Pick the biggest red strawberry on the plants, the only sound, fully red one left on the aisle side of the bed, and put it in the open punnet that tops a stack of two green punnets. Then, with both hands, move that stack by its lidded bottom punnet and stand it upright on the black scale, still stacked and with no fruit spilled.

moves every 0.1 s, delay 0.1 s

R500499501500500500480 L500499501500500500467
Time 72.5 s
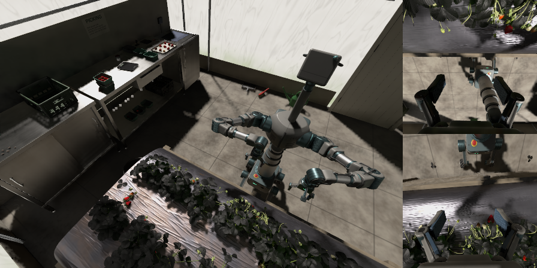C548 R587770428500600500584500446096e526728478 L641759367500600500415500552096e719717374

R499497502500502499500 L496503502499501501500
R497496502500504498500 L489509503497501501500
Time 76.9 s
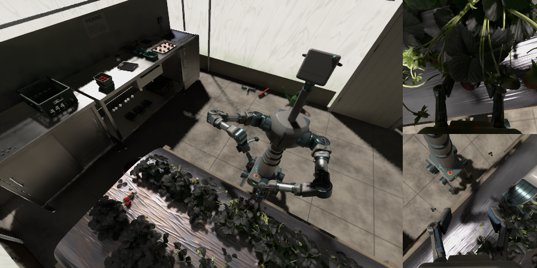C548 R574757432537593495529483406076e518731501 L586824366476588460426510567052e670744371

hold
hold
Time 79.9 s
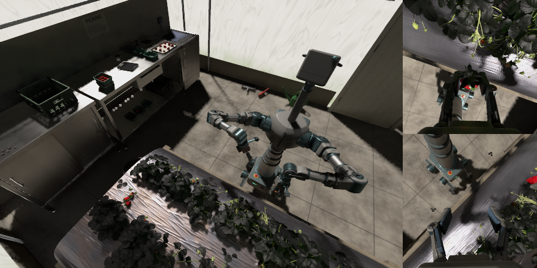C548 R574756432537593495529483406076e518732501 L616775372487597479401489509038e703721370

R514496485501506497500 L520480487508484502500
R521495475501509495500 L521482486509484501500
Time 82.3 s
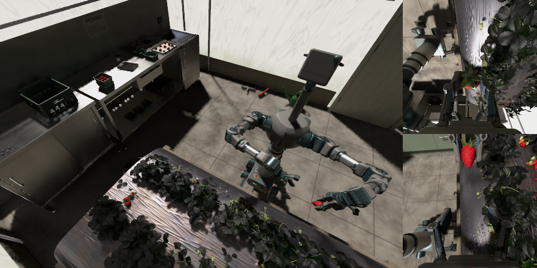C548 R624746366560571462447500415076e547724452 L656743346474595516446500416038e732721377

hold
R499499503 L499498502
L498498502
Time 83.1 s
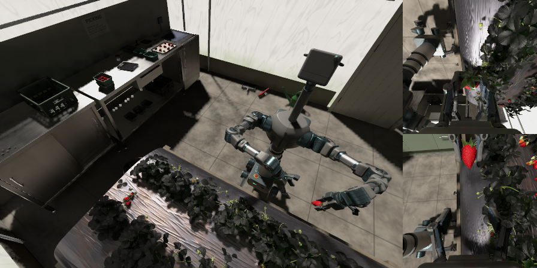C548 R623746366560571462447500415076e547724452 L655743346474595516446500416038e732721377

B500495496
B500488492
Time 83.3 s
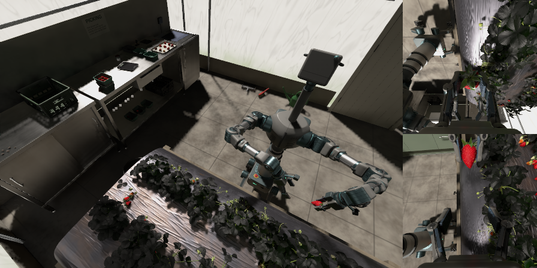C548 R623746366559571462446500416076e546724453 L655743346474595516446500416038e731721377

L497498504 B500480487
B500473482
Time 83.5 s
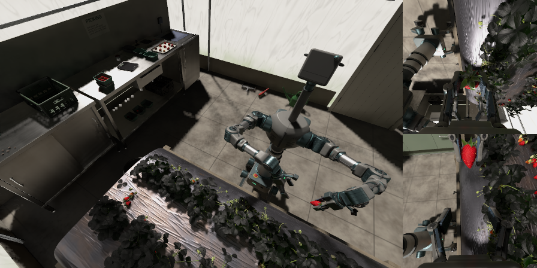C548 R620747368559571462445500416076e541724458 L651744347474595517445500417038e725721377

B500467478
B499462474
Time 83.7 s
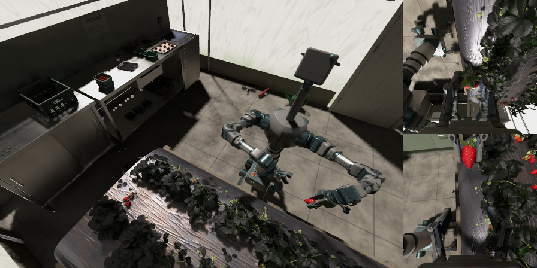C548 R613747371558571460443500418076e538724461 L644744350474595517443500418038e720721378

B499457470
B499452466
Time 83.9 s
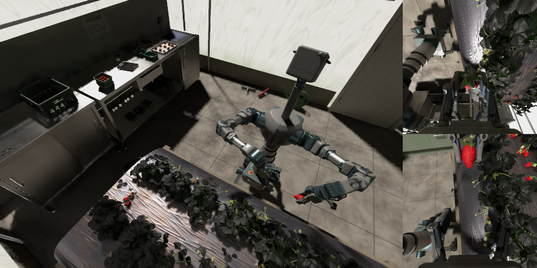C548 R600746378556571458440500420076e529724471 L630744355475595518440500420038e708720380

B498447463
B498442460
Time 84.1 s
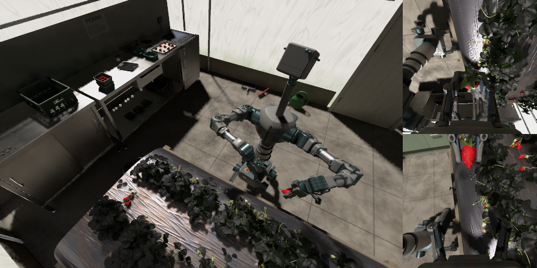C548 R581746390554571454435500424076e514724490 L610743365477595520435500424038e686721386

B498438457
B498435454
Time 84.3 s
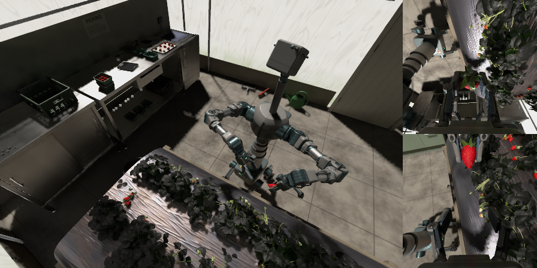C548 R569746398551571452432500427076e509724498 L596744372478595521431500427038e677721388

B497433453
B497431452
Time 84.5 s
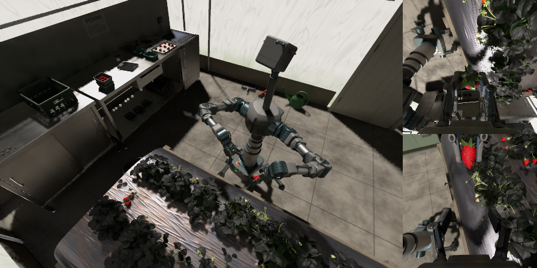C548 R550746413548571448427500432076e498724517 L576744385479595522426500433038e658721395

B497429450
B497428449
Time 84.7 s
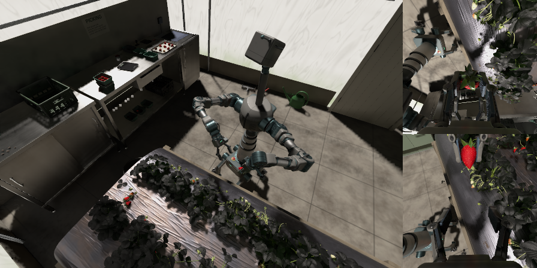C548 R532746430544571445422500438076e487724537 L555744400481595524421500438038e638721404

B497428450
B497429451
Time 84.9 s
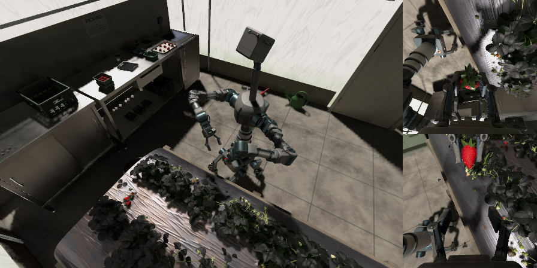C548 R510746453538571441416500446076e474724570 L530744422483595525416500446038e608721420

B497430451
B498432452
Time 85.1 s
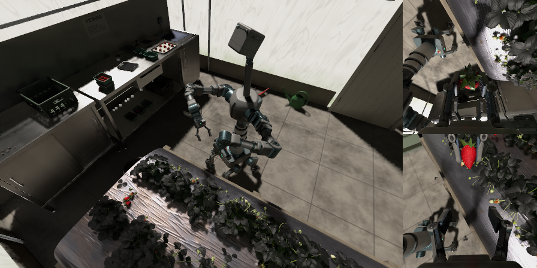C548 R498746469535571439413500450076e471724581 L517743436485595526413500451038e599721426

B498434454
B498438456
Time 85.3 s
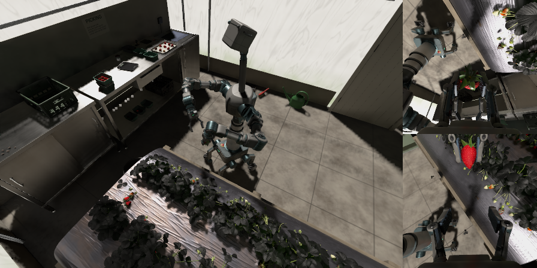C548 R484746489530571436410500457076e465724602 L500743455487595527409500458038e582721439

B498441459
B498445462
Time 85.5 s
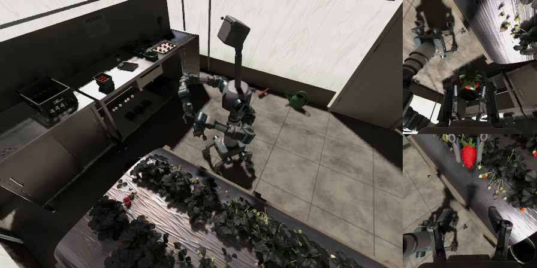C548 R470746513525571434406500465076e460724632 L483743478489595528406500465038e560721458

B498450465
B499456469
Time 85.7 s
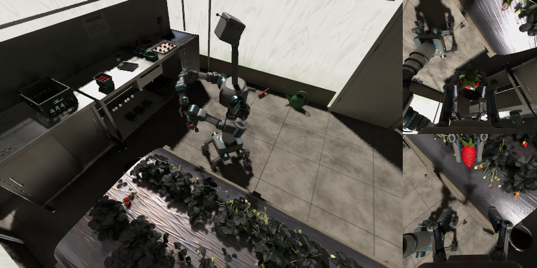C548 R462746530521571433405500470076e459724649 L473743494491595529404500471038e549721470

B499461472
B499466476
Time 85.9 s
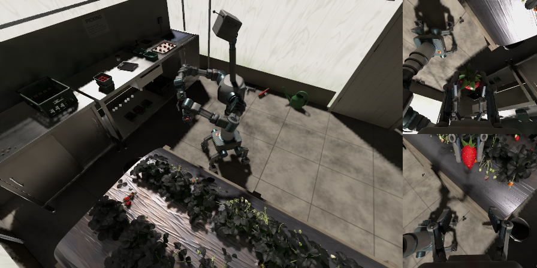C548 R457746542519571432404500474076e459724656 L467743505492595529403500474038e545721475

B500473481
B500479486
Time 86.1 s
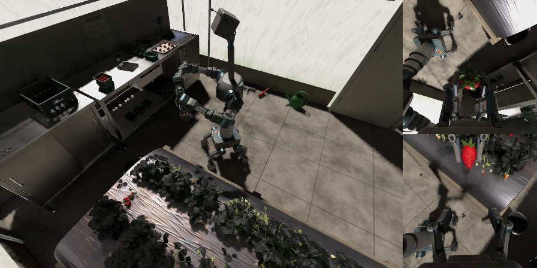C548 R452746554516571431403500477076e458724667 L461743517493595529402500478038e538721484

B500486490
B500493495
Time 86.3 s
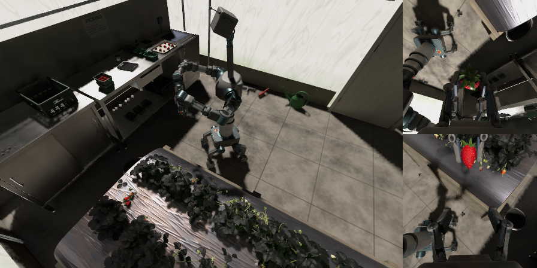C548 R450746561515570431402500479076e458724674 L457743524494595529402500480038e533721489

B501498498
B505499498
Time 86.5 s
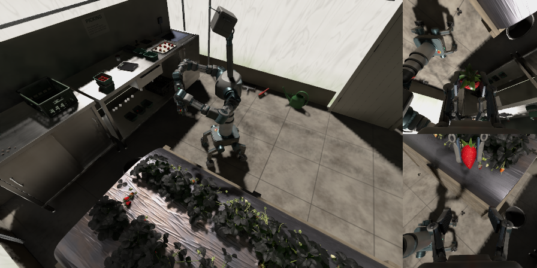C548 R449746564514570430402500480076e458724677 L456743527494595529402500481038e532721491

B511499495
B517498492
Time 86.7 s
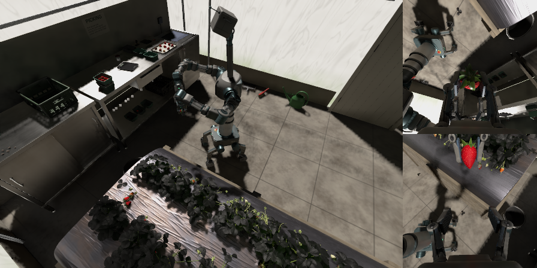C548 R448746563513571431402500481076e457724678 L455743526494595530402499481038e529721491

B522497489
B527496487
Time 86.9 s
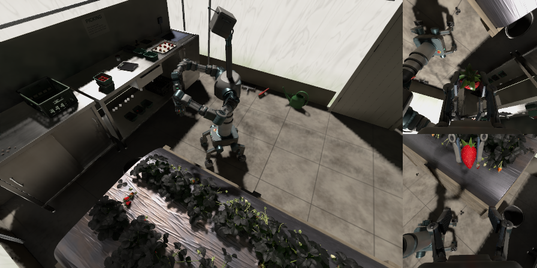C548 R443746564512571431402500482076e453724679 L449744527494595530401499483038e521721491

B533495485
B538495482
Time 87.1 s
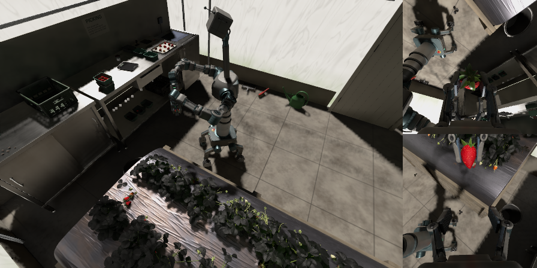C548 R437746566511571430401500484076e450724681 L443744529495595530401500484038e517721492

B542494479
B546494477
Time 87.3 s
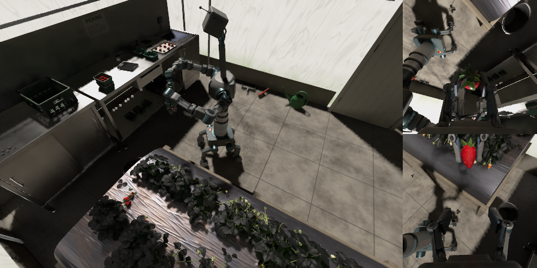C548 R424746570509571430401500487076e440724685 L429743533496595530401499488038e498721494

B551493476
B555492474
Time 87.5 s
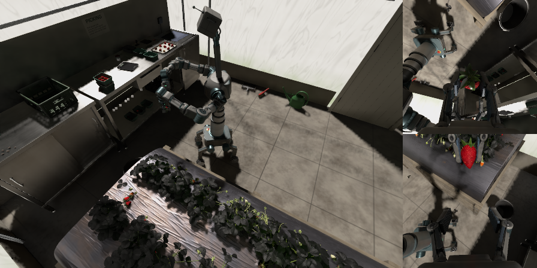C548 R415746574507571430401500490076e435724687 L419743536497595530400500491038e490721494

B558491472
B562491470
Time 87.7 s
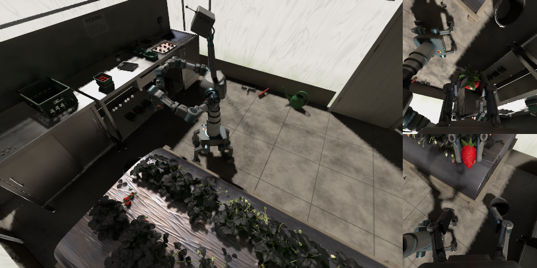C548 R401746579504571430400500494076e426724691 L403743541498595530400499494038e473721497

B565491468
B567490467
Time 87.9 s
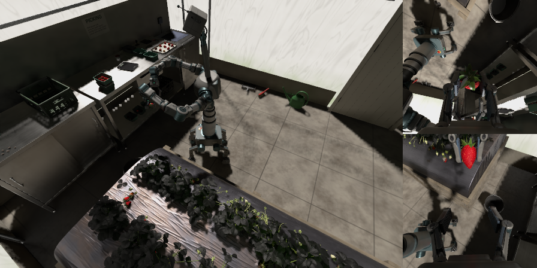C548 R386746585501571429400500498076e415724697 L386743548499595530400500499038e453721500

B568489467
B570489466
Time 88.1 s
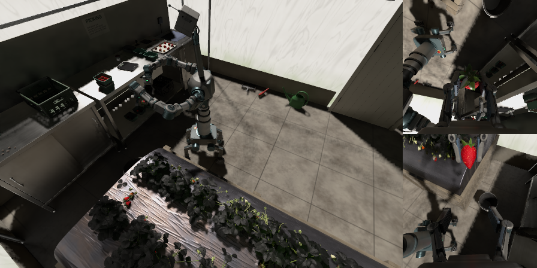C548 R369746594497571430400500504076e404724704 L367744556501595530400500504038e432721505

B571489465
B572489465
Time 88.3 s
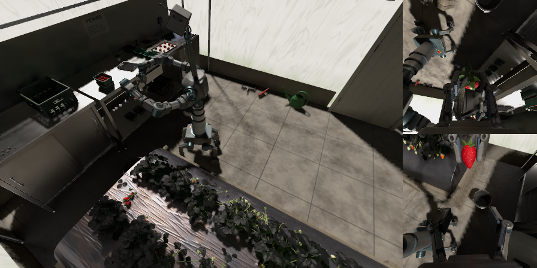C548 R352746603494571430400500509076e393724711 L348743565502595530400500509038e411721511

B572489465
B572489465
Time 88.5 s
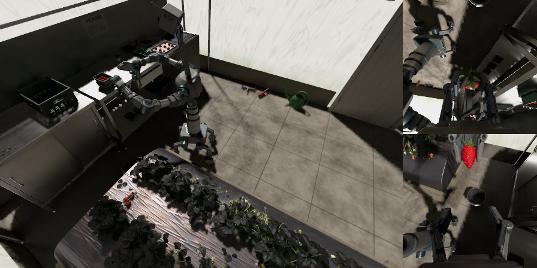C548 R335746614490571430401500514076e382724719 L329744577504595530401500515038e389721519

B571489465
B570489466
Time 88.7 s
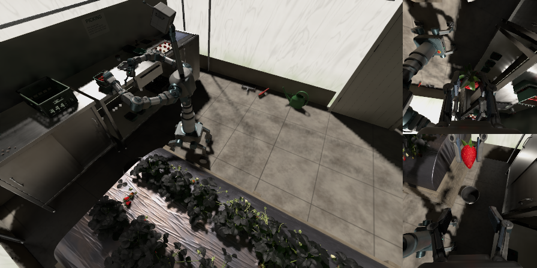C548 R314746628485571431402500521076e366724733 L306744592506595530402500521038e357721533

B569489466
B567490467
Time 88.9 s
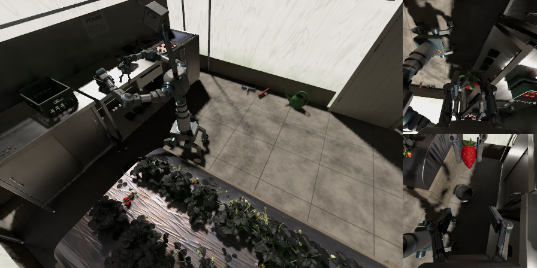C548 R303746638483571432403500525076e361724738 L293744601507595529403500525038e346721538

B565491469
B562491470
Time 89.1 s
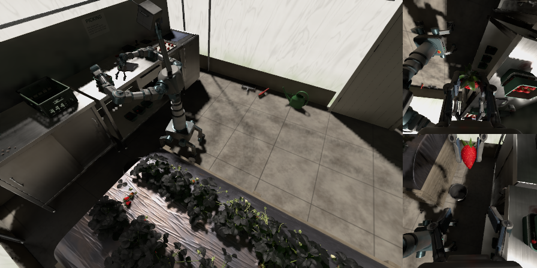C548 R289746650479571433404500530076e352724747 L277744614509595529405500530038e327721548

B558491471
B555492473
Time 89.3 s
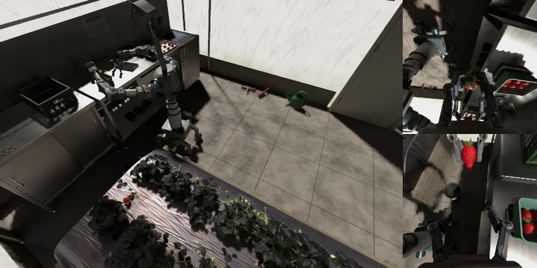C548 R273747665475571434406500535076e340724760 L260744630511595528407500536038e302721563

B552492475
B547493477
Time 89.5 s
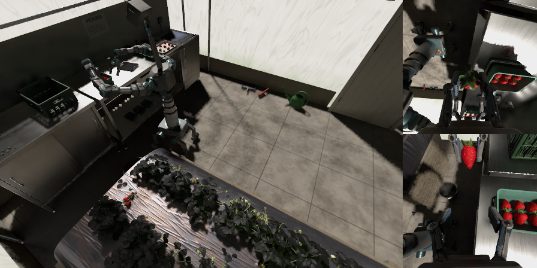C548 R266746674473571435407500538076e337724764 L251744639511595528408500539038e295721568

B543494479
B538495481
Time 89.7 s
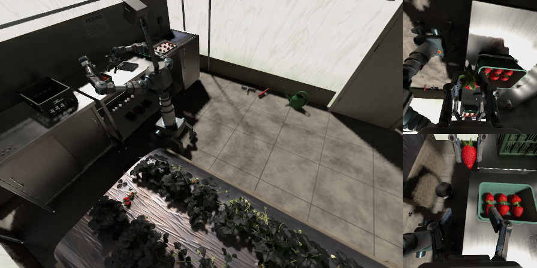C548 R257746684471571436409500541076e332724772 L241744650512595528409500542038e282721578

B533496484
B528496486
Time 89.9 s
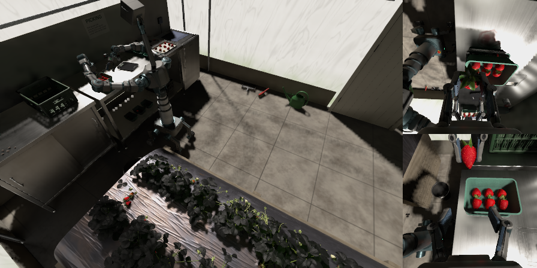C548 R248746694469571437410500544076e325724780 L232744661513595527411500545038e268721588

B523497489
B518498492
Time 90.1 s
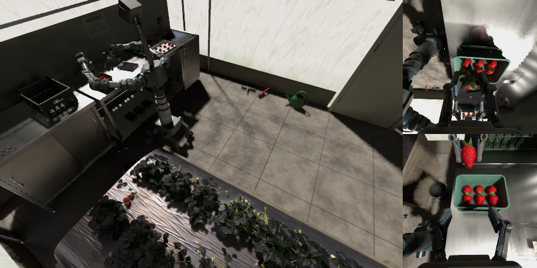C548 R244746700467571437411500546076e323724784 L226744667514595527412500547038e262721593

B512499494
B506499497
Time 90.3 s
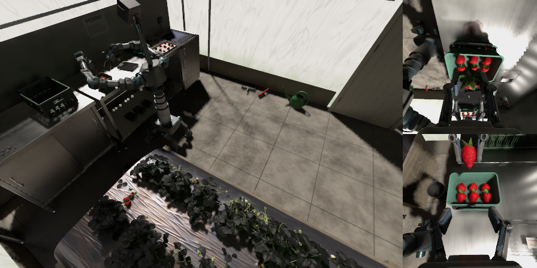C548 R242746703467571438412500547076e322724785 L224744670514595527412500548038e260721595

hold
hold
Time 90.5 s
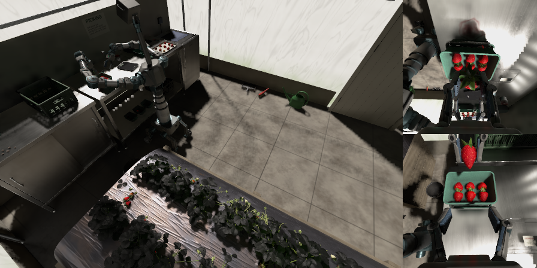C548 R240747705467571438412500547076e321724787 L222744671514595527412500548038e258721596

hold
hold
